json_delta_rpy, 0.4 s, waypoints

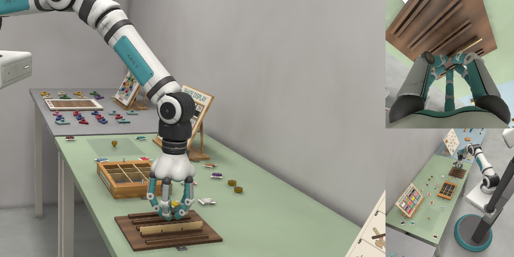R 636 -332 925, 0 1 -100, 33 -94 -1, 23, tips 0 -19 147, 18 -6 147, 12 16 147, -12 16 147, -18 -6 146. Base. Camera 628 -1532 1394, 4 98 -21, 100 -3 6

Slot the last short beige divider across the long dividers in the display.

{"arm": {"position": {"x": 0.8, "y": 1.3, "z": -4.1}, "rotation": {"roll": -0.2, "pitch": -0.1, "yaw": 0.0}, "grip": 0.16, "thumb": {"thumb_x": 0.0, "thumb_y": -2.0, "thumb_z": 0.0}, "index": {"index_x": 2.0, "index_y": -0.5, "index_z": 0.0}, "middle": {"middle_x": 1.0, "middle_y": 2.0, "middle_z": 0.0}, "ring": {"ring_x": -1.0, "ring_y": 2.0, "ring_z": 0.0}, "little": {"little_x": -2.0, "little_y": -1.0, "little_z": 0.0}}, "base": {"forward": -0.5, "left": -0.5, "turn_left": 0.0}}
